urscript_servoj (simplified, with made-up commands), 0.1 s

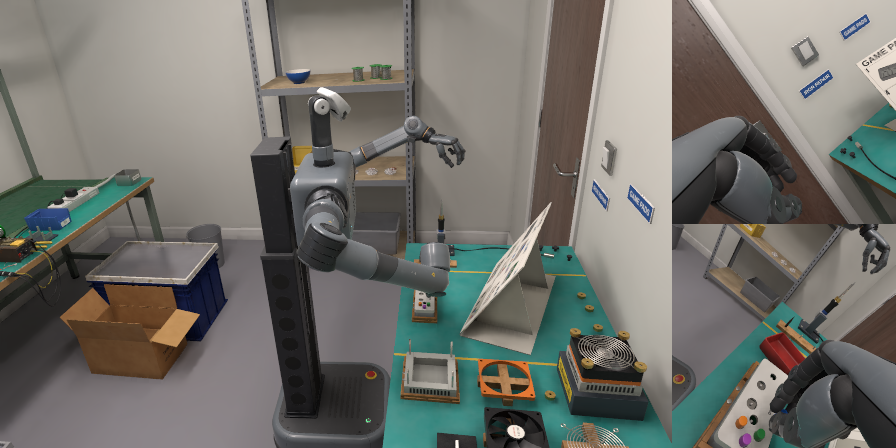R joints 24 104 -52 125 -43 42 94, 360 -202 88, 1 8 -100, 7 99 8, 0, tips 17 39 123, 24 54 124, 6 56 124, -14 43 57. L joints -17 66 37 103 -78 58 152, 499 420 269, 37 -22 -90, -86 28 -42, 13, tips 17 -32 124, 25 -62 125, 6 -62 125, -13 -40 67. Torso joints 606. Base. Camera 279 -1417 910, -13 89 -44, 99 11 -8
right: servoj([0.4181, 1.8209, -0.9040, 2.1841, -0.7469, 0.7413, 1.6340])
right: rq_move(254)
right: set_thumb([0.017, 0.039, 0.123])
right: set_index([0.024, 0.054, 0.124])
right: set_middle([0.006, 0.056, 0.124])
right: set_ring([-0.014, 0.043, 0.057])
left: servoj([-0.2969, 1.1498, 0.6397, 1.7905, -1.3572, 1.0055, 2.6602])
left: rq_move(221)
left: set_thumb([0.017, -0.032, 0.124])
left: set_index([0.025, -0.062, 0.125])
left: set_middle([0.006, -0.062, 0.125])
left: set_ring([-0.013, -0.040, 0.067])
set_torso([0.606])
set_base([0.000, 0.000, 0.0000])

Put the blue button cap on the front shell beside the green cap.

right: servoj([0.4135, 1.8152, -0.9081, 2.1946, -0.7574, 0.7281, 1.6409])
right: rq_move(255)
right: set_thumb([0.017, 0.044, 0.121])
right: set_index([0.024, 0.052, 0.123])
right: set_middle([0.006, 0.052, 0.122])
right: set_ring([-0.013, 0.043, 0.057])
left: set_index([0.024, -0.061, 0.124])
left: set_middle([0.006, -0.061, 0.124])
set_base([0.000, 0.000, 0.0001])
